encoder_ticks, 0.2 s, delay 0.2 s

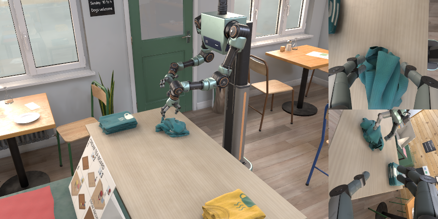R joints -23 16 108 73 -46 -47, 431 -149 171, 60 67 -44, 57 2 82, 61, tips 0 -39 146, 12 39 146, -12 38 147. L joints 14 -5 81 17 -90 4, 513 119 106, 7 -36 -93, -100 -6 -5, 79, tips 0 49 146, 12 -47 147, -12 -47 147. Torso joints 858. Base. Camera 1234 1840 1035, -33 -84 -43, -92 38 -4
1786,2226,3282,2878,1526,1518,61,0,-39,146,12,39,146,-12,38,147,2210,1994,2969,2237,1019,2098,79,0,49,146,12,-47,147,-12,-47,147,858,0,0,2048

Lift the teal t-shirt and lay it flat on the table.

1786,2225,3282,2877,1525,1518,61,0,-40,146,12,38,146,-12,38,147,2195,1986,2938,2238,1061,2084,79,0,49,146,12,-48,147,-12,-48,147,858,0,0,2048
